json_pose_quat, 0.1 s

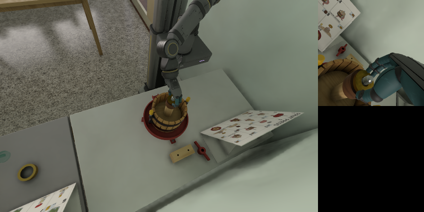R 445 -275 289, 1 0 -100, 100 -3 1, 40, tips 13 8 104, 20 62 105, 5 61 104. Base. Camera 693 -522 832, -39 28 -88, 40 91 11
{"arm": {"position": [0.445, -0.275, 0.289], "rotation": [0.005, 0.717, 0.697, 0.004], "gripper": 0.040, "thumb": [0.013, 0.008, 0.104], "index": [0.020, 0.062, 0.105], "middle": [0.005, 0.061, 0.104]}, "base": [0.000, 0.000, 0.000]}

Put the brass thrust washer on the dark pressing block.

{"arm": {"position": [0.445, -0.276, 0.287], "gripper": 0.026, "thumb": [0.014, 0.024, 0.103], "index": [0.019, 0.052, 0.103], "middle": [0.006, 0.056, 0.103]}}
